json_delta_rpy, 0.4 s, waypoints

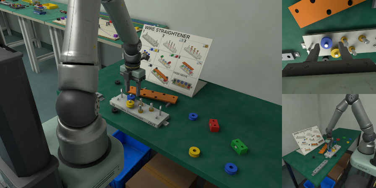R 421 134 76, 0 0 -100, 2 -100 0, 52. Base. Camera -244 -451 627, 66 53 -54, 63 -77 1

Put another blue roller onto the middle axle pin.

{"arm": {"position": {"x": 25.0, "y": -72.9, "z": 19.0}, "rotation": {"roll": 0.0, "pitch": 0.0, "yaw": -0.1}}}
